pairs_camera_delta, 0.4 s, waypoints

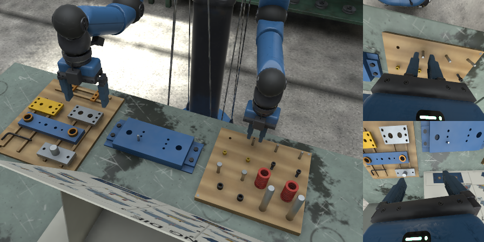R -258 -62 882, -3 72 69, 98 18 -13, 94. L 233 45 1015, -1 65 76, 94 27 -22, 25. Base. Camera 842, 1 -66 -75

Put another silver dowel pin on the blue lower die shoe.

R: position x=+0 y=+0 z=+0 | L: position x=+0 y=+15 z=+17 | base forward=+0 left=+0 turn_left=+0.0
